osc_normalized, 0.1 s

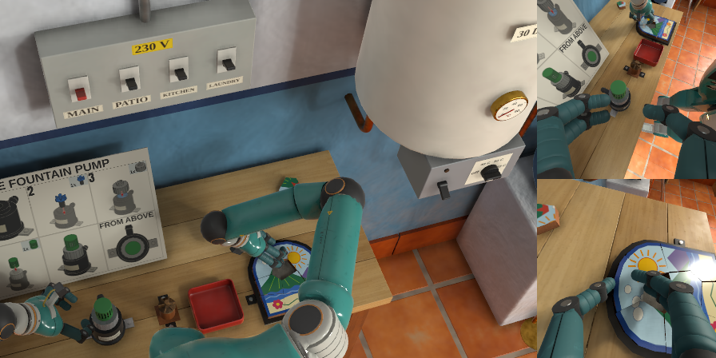R 372 -376 30, -11 -65 -76, -99 -3 16, 30, tips 0 -24 145, 12 14 144, -12 32 148. L 335 115 208, 14 -65 -75, -98 -22 1, 39, tips 0 29 130, 12 -27 131, -12 -28 131. Base. Camera -409 205 1811, 45 -31 -84, -46 -88 7

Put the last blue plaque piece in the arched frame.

[0.000, 0.000, 0.024, 0.000, 0.000, 0.000, 0.42, 0.000, -0.012, 0.000, 0.000, 0.007, 0.000, 0.000, 0.008, -0.004, 0.000, 0.000, 0.000, 0.000, 0.000, 0.000, 0.38, 0.000, 0.000, 0.000, 0.000, 0.000, 0.000, 0.000, 0.000, 0.000, 0.000, 0.000, 0.000]
